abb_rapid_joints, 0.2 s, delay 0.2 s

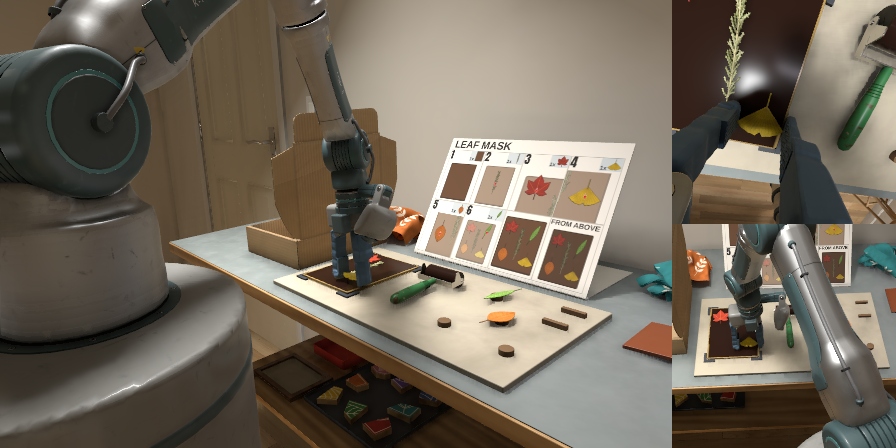R joints -4 51 100 -11 31 -148, 581 18 834, -3 -10 -99, -31 -94 10, 54. Torso joints 243. Base. Camera -199 -444 1176, 81 54 -25, 54 -84 -6
MoveAbsJ [-4.4,51.2,100.1,-10.8,30.9,-148.0], vmax, fine, tool0;
g_MoveTo 53.7;
Set_torso [243.2];
Set_base [0.0,0.0,0.0];

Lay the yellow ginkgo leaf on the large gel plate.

g_MoveTo 59.7;
